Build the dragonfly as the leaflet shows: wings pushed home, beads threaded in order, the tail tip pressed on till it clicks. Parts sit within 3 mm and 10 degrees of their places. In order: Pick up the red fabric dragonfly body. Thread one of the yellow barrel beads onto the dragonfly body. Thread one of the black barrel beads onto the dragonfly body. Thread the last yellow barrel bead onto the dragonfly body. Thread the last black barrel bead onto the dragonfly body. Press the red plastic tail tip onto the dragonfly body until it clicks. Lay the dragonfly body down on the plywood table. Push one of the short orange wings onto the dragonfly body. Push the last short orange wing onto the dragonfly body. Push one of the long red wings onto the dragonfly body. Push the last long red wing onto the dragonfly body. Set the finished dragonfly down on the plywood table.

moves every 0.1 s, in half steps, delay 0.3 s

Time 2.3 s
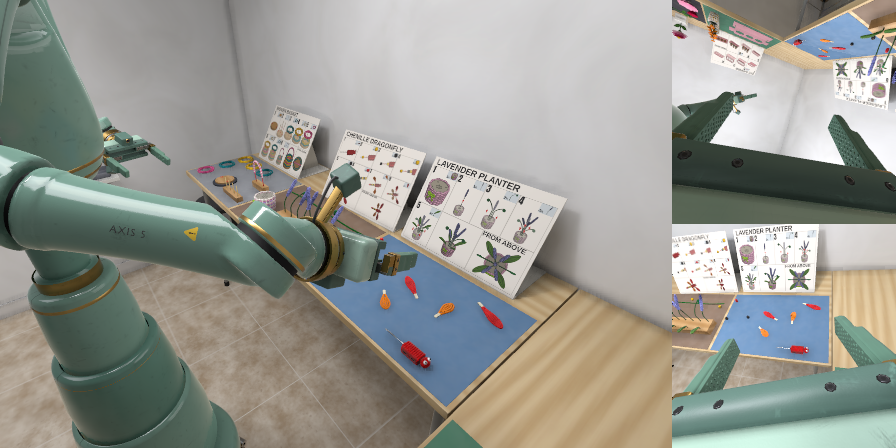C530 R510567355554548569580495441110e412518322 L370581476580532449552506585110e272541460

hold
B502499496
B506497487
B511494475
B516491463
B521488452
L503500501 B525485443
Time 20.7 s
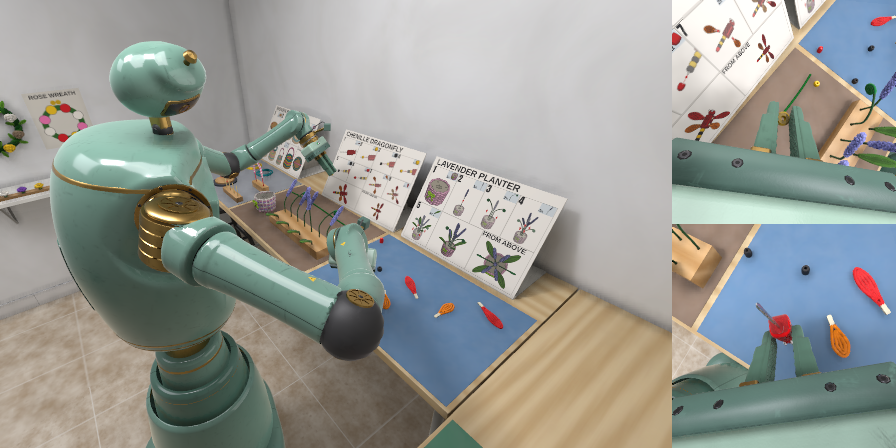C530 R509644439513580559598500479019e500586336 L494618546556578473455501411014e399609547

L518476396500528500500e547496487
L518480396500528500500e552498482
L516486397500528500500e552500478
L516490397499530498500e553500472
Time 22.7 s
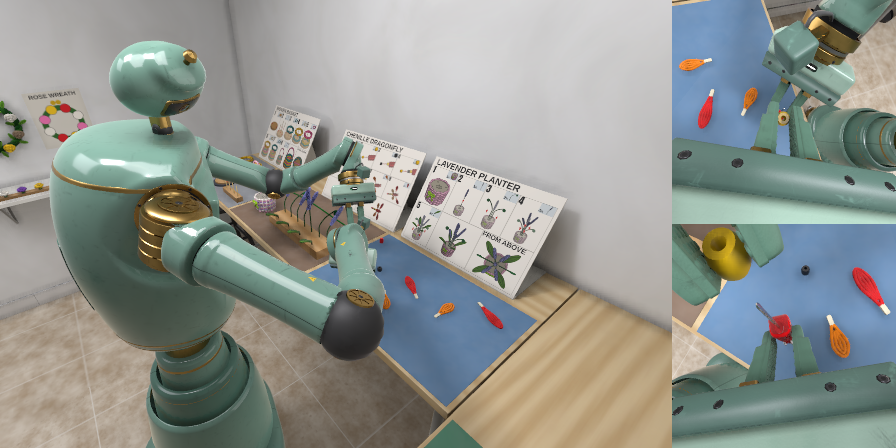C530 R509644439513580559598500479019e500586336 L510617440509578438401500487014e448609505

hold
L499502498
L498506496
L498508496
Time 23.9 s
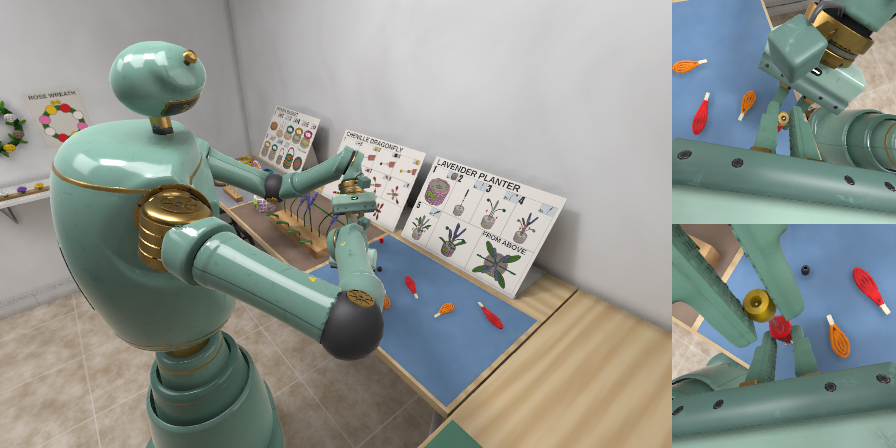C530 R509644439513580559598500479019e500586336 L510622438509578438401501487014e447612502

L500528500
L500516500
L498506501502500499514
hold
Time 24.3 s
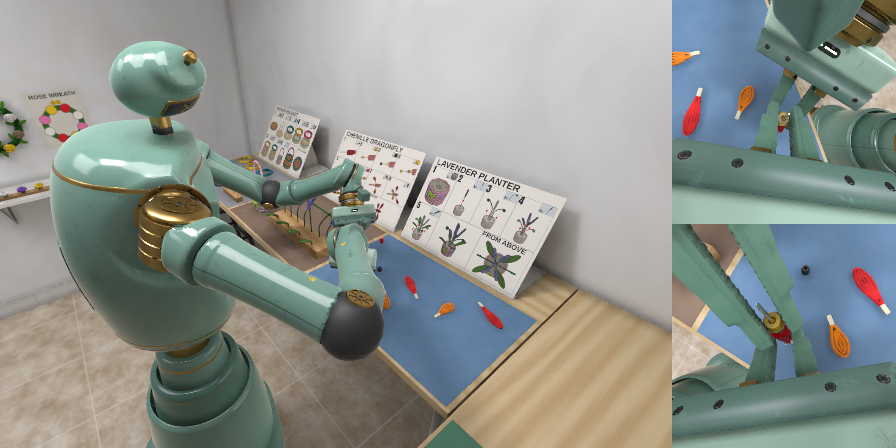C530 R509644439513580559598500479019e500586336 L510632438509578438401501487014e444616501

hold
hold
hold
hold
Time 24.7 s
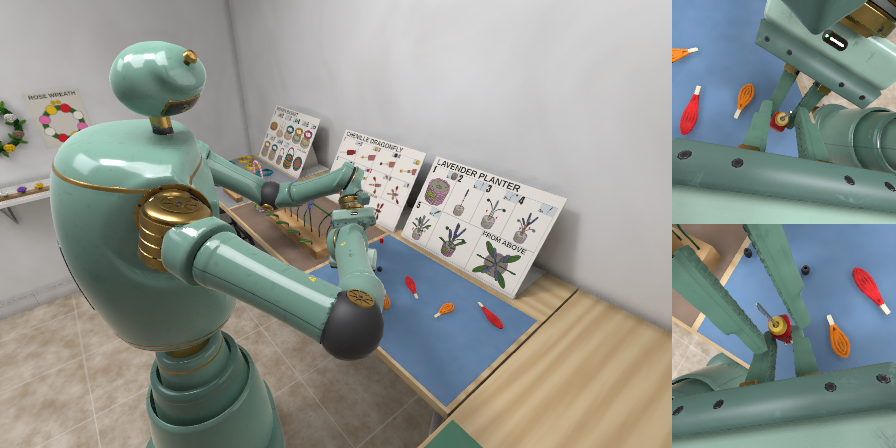C530 R509644439513580559598500479019e500586336 L510633438509578439401501487028e443617501

L498480513
L494460528
L493448535e508476528
R500494500 L494442532e511472526
R500476500 L497440524
R500458500 L498446517
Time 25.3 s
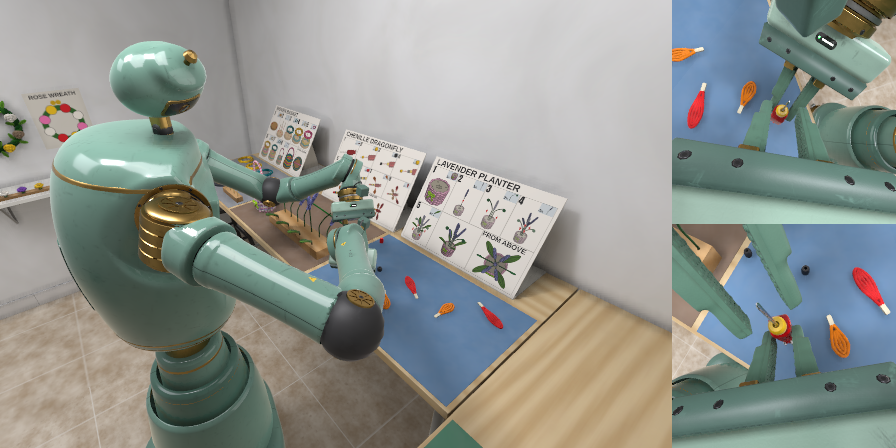C530 R509644439513580559598500479019e500586336 L509629441510578439401501486028e444615504

R497468499e504478498 L498468510
L499488503
R500498500
hold
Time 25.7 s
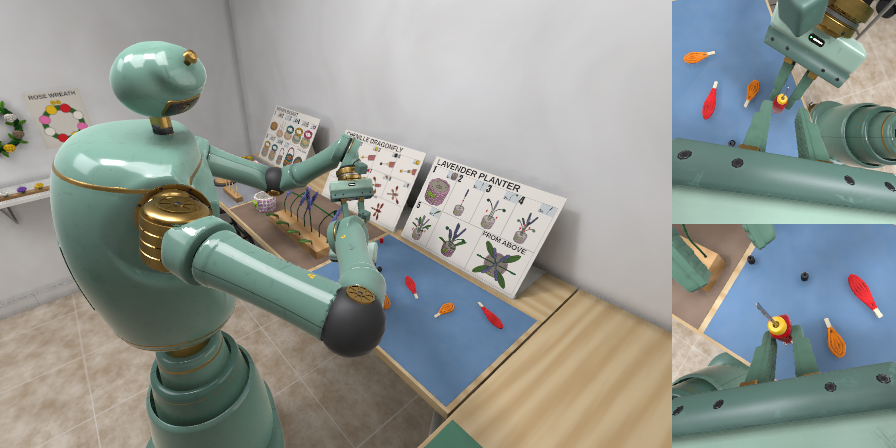C530 R509638439513580559598500479019e501583335 L508616447510579439401502487028e446609509

hold
B501495502
B502486507
B503476512
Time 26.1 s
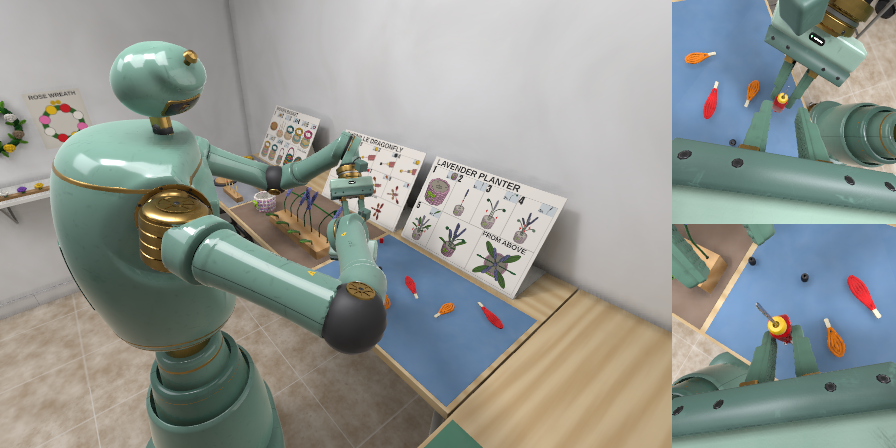C530 R509638439513580559598500479019e501582336 L509615447509578439401501487028e447608510

B504467516
B506460520
B507454524
R500500500 B508448527
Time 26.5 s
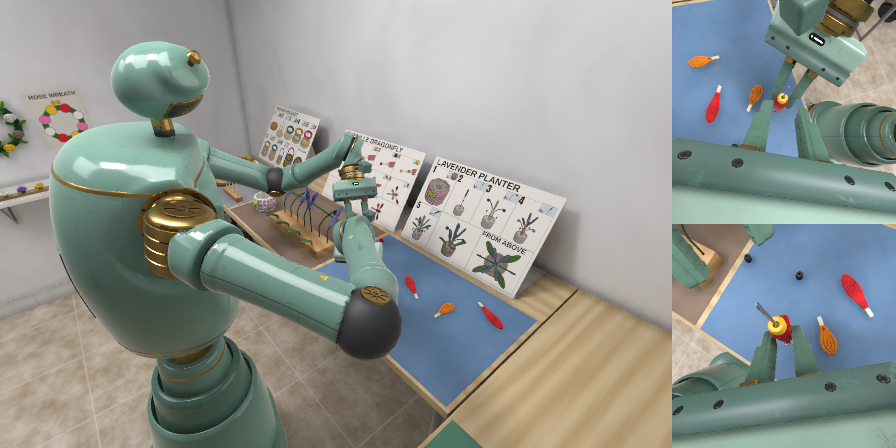C530 R513638436511580559598500481019e506582333 L512615443511578439401501484028e448608506

L499500498 B508444529
B508442529
B509442529
B509445529
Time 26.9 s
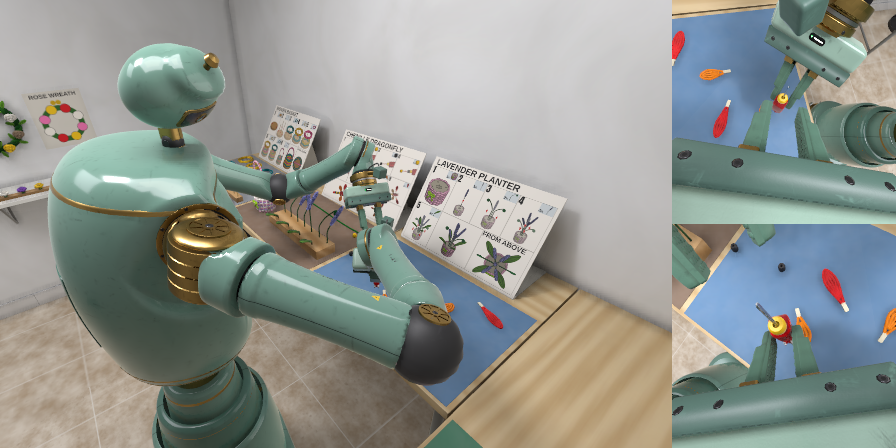C530 R522638427507580560599500489019e523582324 L521615434516578440403501476028e452608492

B508448527
B507452524
B506459521
B504467516
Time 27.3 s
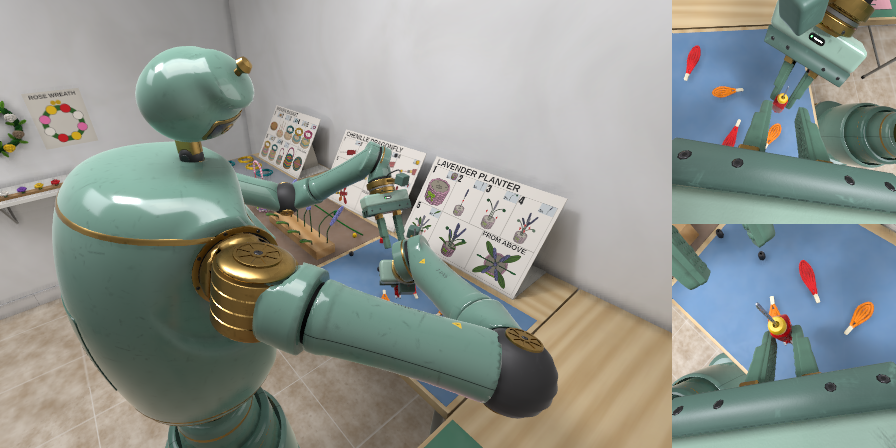C530 R535638417501580560600500498019e544582315 L533615424521578442405501468028e459608476

B503476512
B502486507
hold
hold
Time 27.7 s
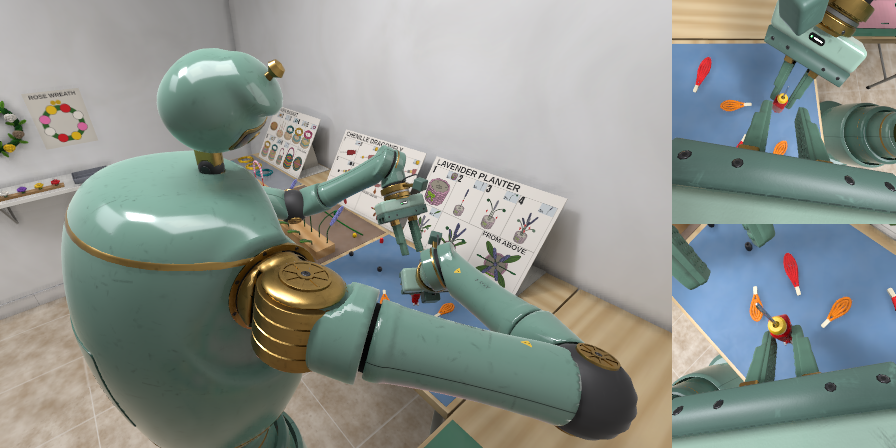C530 R544638411498580560600500504019e560582309 L541615418524579443407501462028e465608464

R498500501 L489510517499480498510
R499504498 L482524534501460497500
R497506499 L477532546501450497500
R497504499 L475534551498444496500e430552512
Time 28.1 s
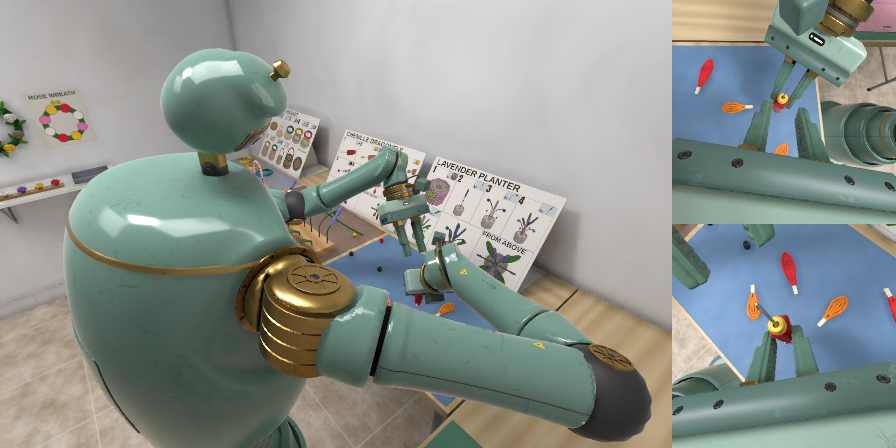C530 R545638410497580560600500505019e564582308 L542615418526578444409501460028e466608462

R497504499 L473536552500442496500e428552504
R499504498 L471536553501442497500e430546500
R499504498 L471536556501442497500e435540496
R500504500 L471536556501442497500e436538490
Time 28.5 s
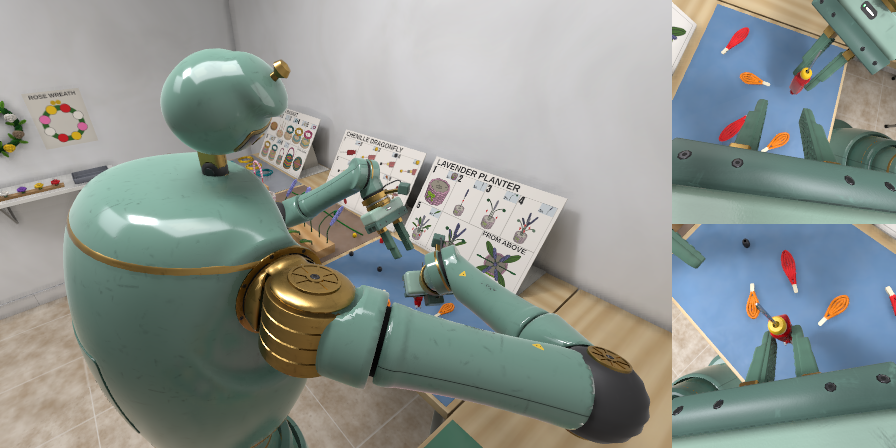C530 R545639410497580560600500505019e564583308 L538622427545577456428503431038e453618466

R498504501 L470536554500442496500
R497506499 L470536554500440496500
R499504498 L469536557501440497500
R499504498 L467536558501442497500
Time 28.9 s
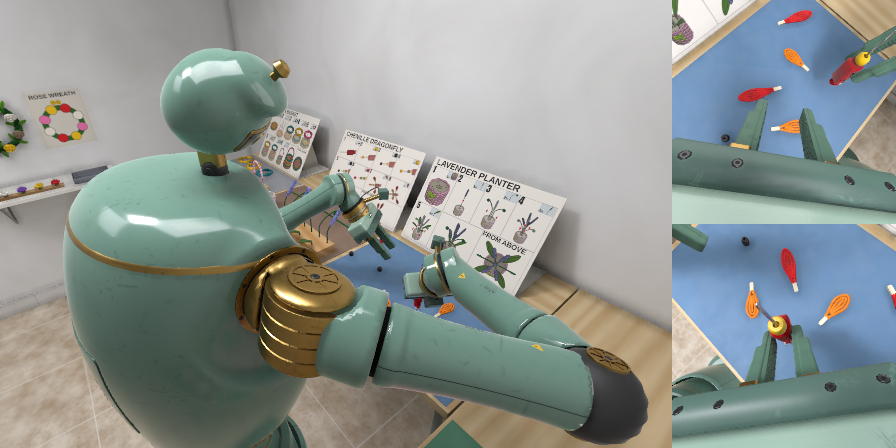C530 R544641410497580560600500505019e563583308 L531631441563576484471504404038e438627465

R499504498 L464536557501442497500
R499504498 L464536557501440497500
R500504500 L464536557501440497500
R500504500 L463536555501442497500
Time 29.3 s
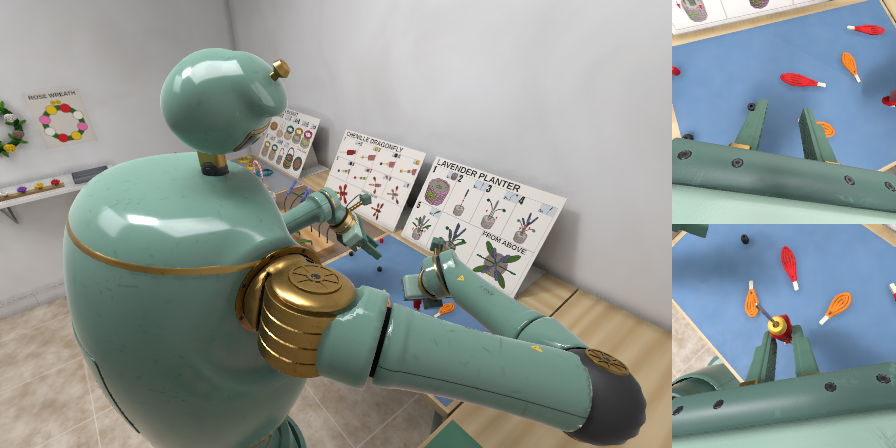C530 R544642410497580560600500505019e563584308 L524639454566574514517503401038e426634461

L461538554501440497500
R499502498 L461538554502440499500
R499504498 L460536553502442499500
L459534551501444497500e508512464
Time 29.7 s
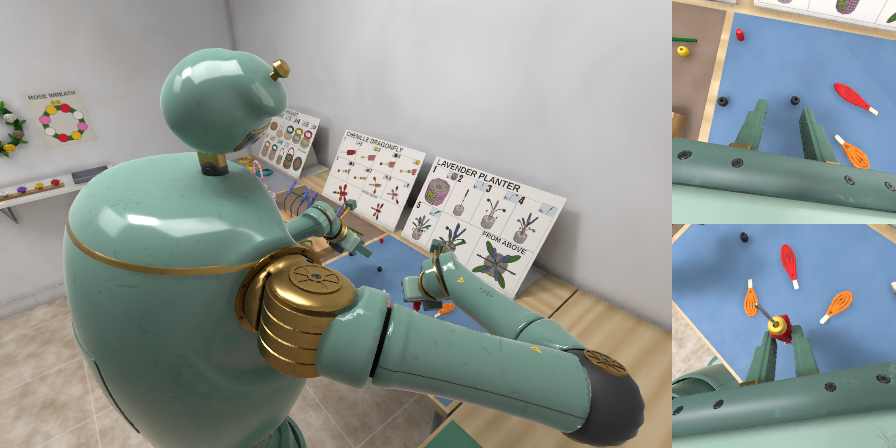C530 R544643410497580560600500505019e563584308 L516646466557572538554502416038e420640452

R498502501 L464532544501448497500e512510471
R498502501 L471526535500458500500
L483516520500476500500
R499500498
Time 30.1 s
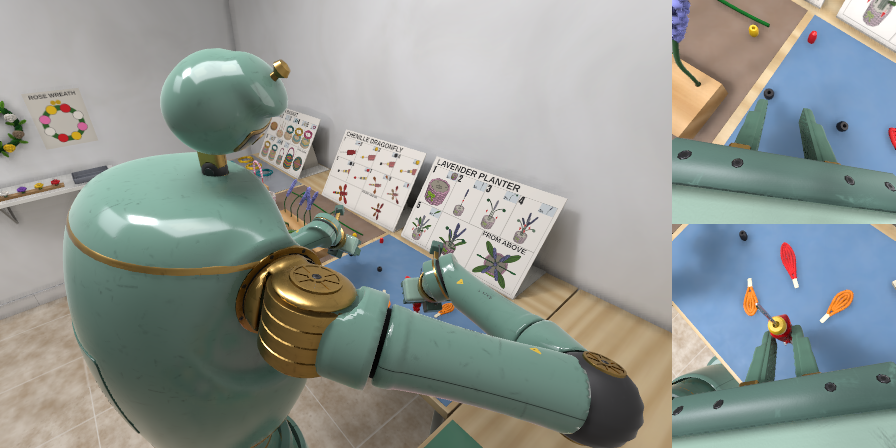C530 R544644410497580560600500505019e563585308 L506655479534571561588500452038e420643443

hold
hold
L508508511
L516518521
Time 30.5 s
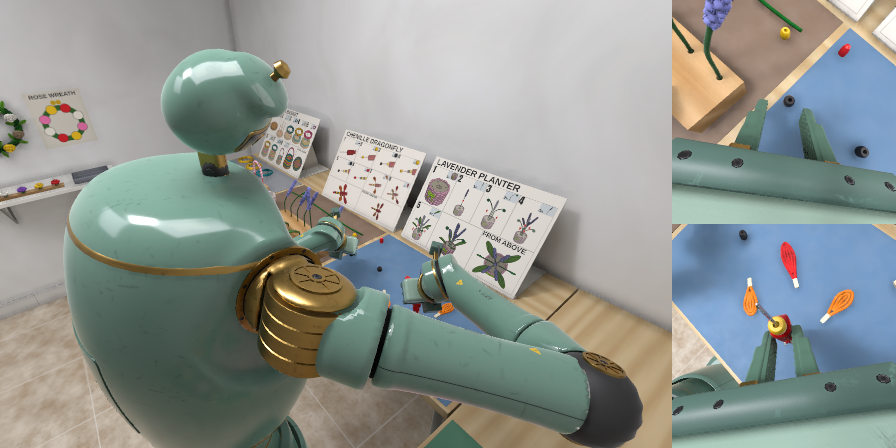C530 R544644410497580560600500505019e563585308 L504658483524571566594500466038e422644439

L516522526
L513520525
L507516519
L505512513
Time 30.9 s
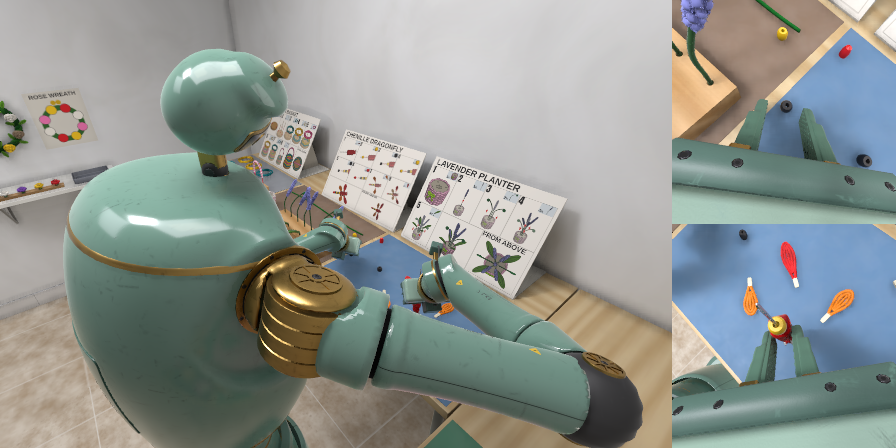C530 R544644410497580560600500505019e563585308 L506661486524571566594500466038e423644441

L502508508
hold
hold
L500500500500500500462
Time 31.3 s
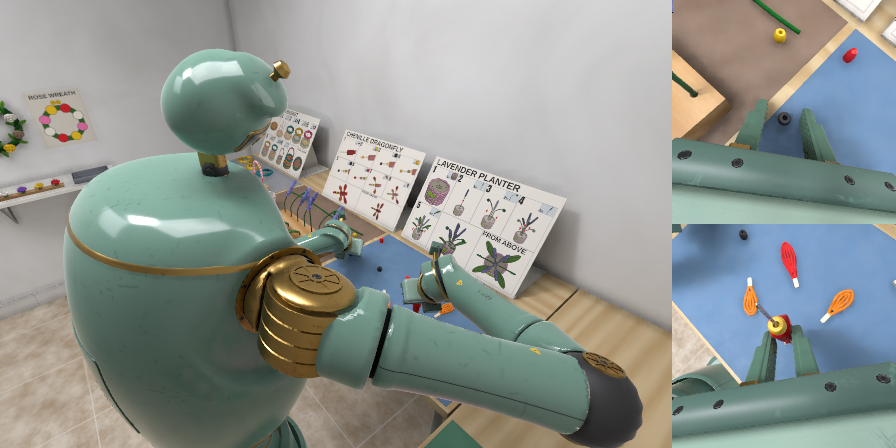C530 R544644410497580560600500505019e563585308 L508665490524571566594500466038e424643444

hold
hold
hold
hold
hold
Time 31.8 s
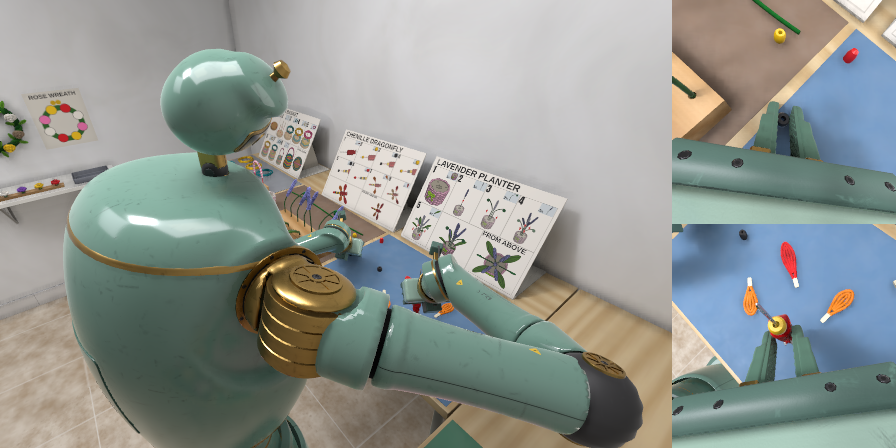C530 R544644410497580560600500505019e563585308 L508665490524571566594500465014e424642445

hold
hold
L497500499
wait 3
L502474495500506500500
L509448486500514500500e504496507
L522442468500532500500e496492518
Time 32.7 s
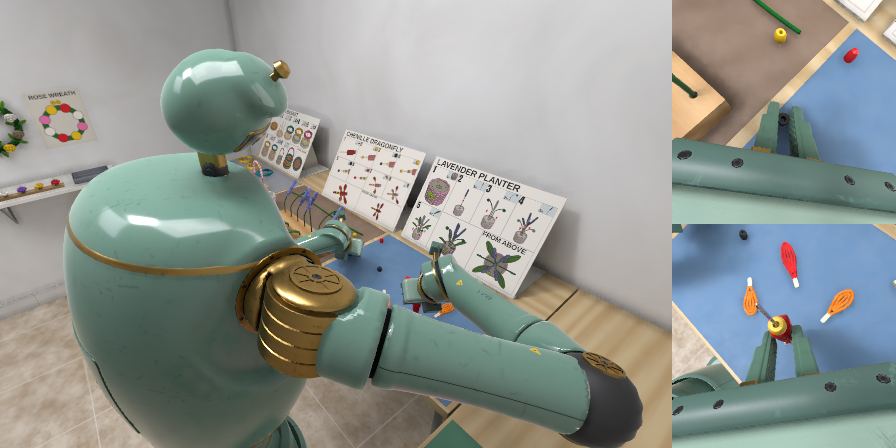C530 R544644410497580560600500505019e563585308 L508665490524571566594500465014e424642445

L532448449500550500500e486490530
L538456439500560500500e484486538
L539460437498564501500e486482543
L539462432498564501500e492478545
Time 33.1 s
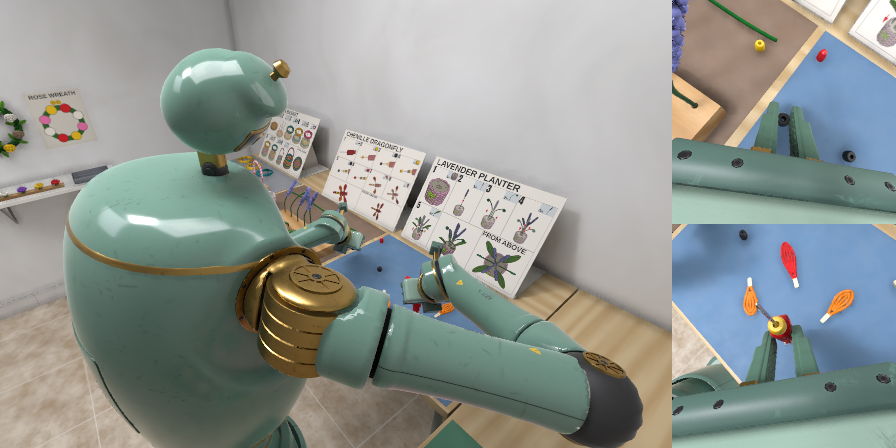C530 R544644410497580560600500505019e563585308 L510656486533571562588500453014e423642446

L538462430499564498500e497476547
L536462431499566498500e503474546
L535462432498566501500
L534460431498566501500
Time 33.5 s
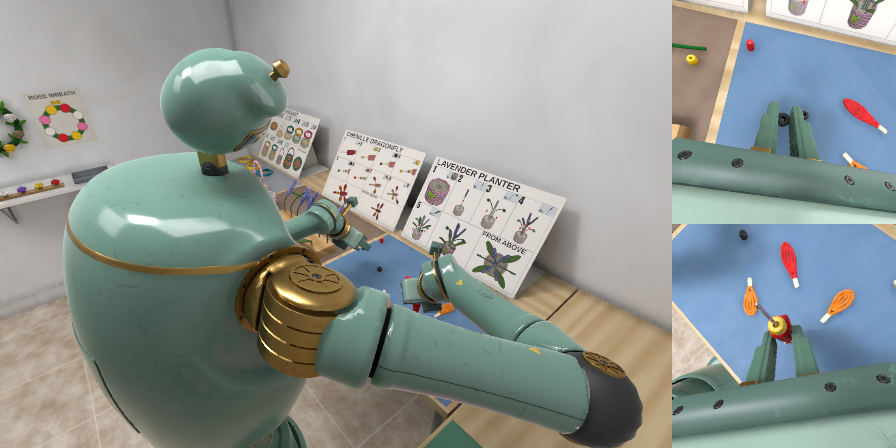C530 R544644410497580560600500505019e563585308 L519646470559571537553501415014e421638455

L534460431497564499500
L532460431497564499500
L529460431500566500500
L527460432500566500500
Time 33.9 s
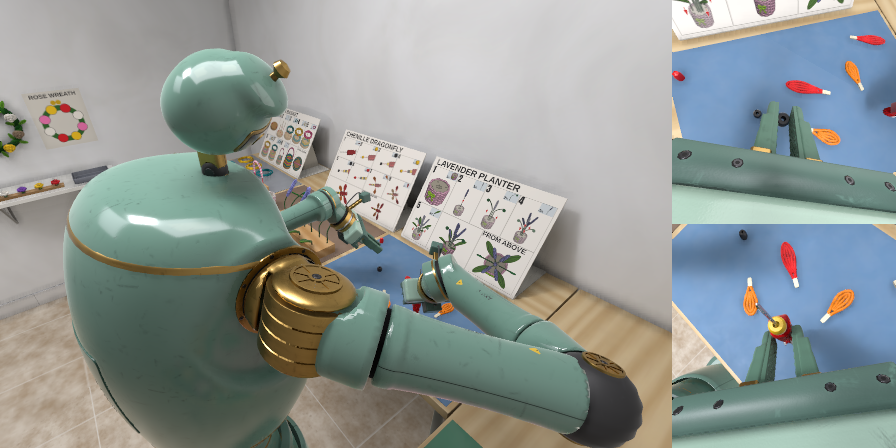C530 R544644410497580560600500505019e563585308 L527638455570571505506501400014e424632464

L527460430497564499500
L526460432497564499500e567468503
L524462433498564501500e574464495
L524460433500564500500e580458490
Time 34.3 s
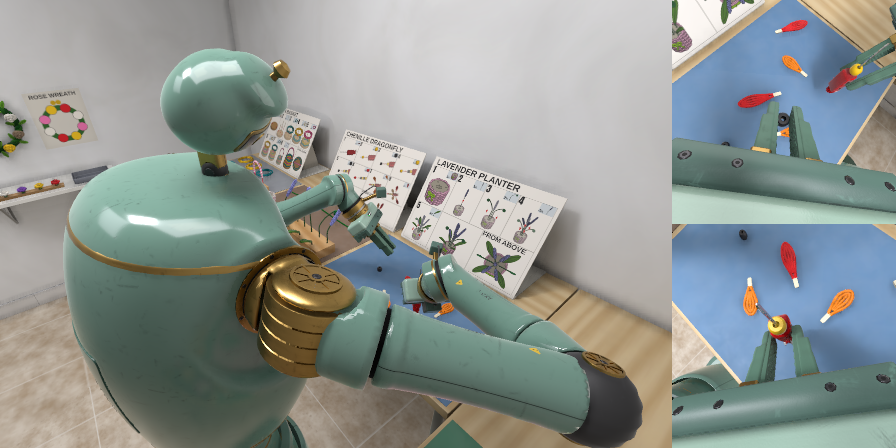C530 R544644410497580560600500505019e563585308 L533629440564571471458501409014e434624471

L523462432500560500500
L525472431500548500500
L525482435500536500500
L521490441500520500500
